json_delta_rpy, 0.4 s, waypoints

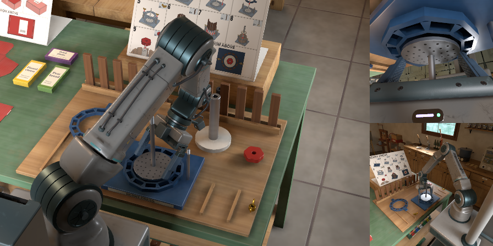R 419 -33 62, -56 33 -76, -50 -87 0, 105. Base. Camera -614 -482 1186, 71 25 -66, 33 -94 1

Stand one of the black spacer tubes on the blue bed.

{"arm": {"position": {"x": 3.1, "y": -1.9, "z": 4.7}, "grip": 1.00}}
